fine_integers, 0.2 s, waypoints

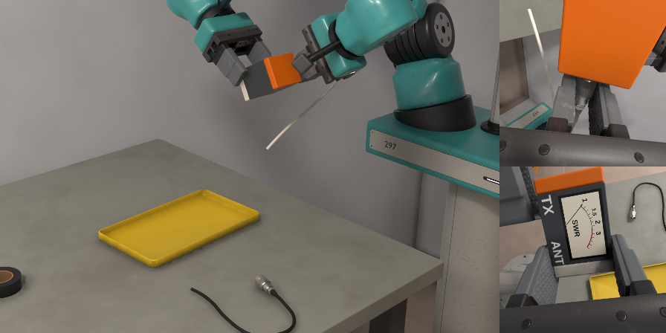R 673 -65 281, 0 81 -58, 100 0 1, 55. L 613 -1 287, 0 -79 -61, 0 -61 79, 17. Camera 1566 897 659, -63 -68 -39, -74 68 1
67279,-6480,28069,-16463,-16539,-8559,5470,61282,-83,28672,22227,-41,26,1731

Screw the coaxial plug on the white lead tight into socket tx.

67284,-6382,30021,-18363,-18508,-6427,4458,61274,-216,28932,25379,-2,-72,920
